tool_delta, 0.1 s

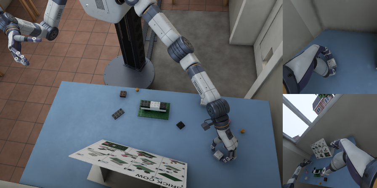R -548 662 643, 93 19 -30, -31 3 -95, 96, tips 15 -12 123, 21 106 124, 4 106 125, -13 107 122, -28 104 102. L 259 977 245, -22 93 -30, -67 8 74, 43, tips 15 -18 124, 24 -75 125, 6 -77 125, -10 -40 66, -22 -39 60. Base. Camera 1002, -8 86 51, 100 9 0

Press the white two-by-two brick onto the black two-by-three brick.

R500500500 L497501506500500500493t500496500i500503500m500504500r500500500l500500500 B500500500
